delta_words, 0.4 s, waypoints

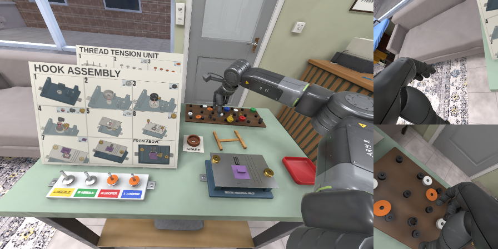R 173 373 557, 0 98 -19, -2 19 98, 49, tips 15 3 125, 15 90 125, 6 44 74, -10 40 66, -22 39 60. L -489 101 35, 0 100 0, 48 0 -88, 96, tips 15 12 123, 21 -106 124, 4 -106 125, -13 -107 122, -28 -104 102. Base. Head -29 32. Camera 414, 5 65 76, 100 -8 0

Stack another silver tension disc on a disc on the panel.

R left 2 down 10 away 1 tipaway 0t500500500i500500500m500500500r500500501l501500500 L right 0 tipaway 0 B500500500 E500500
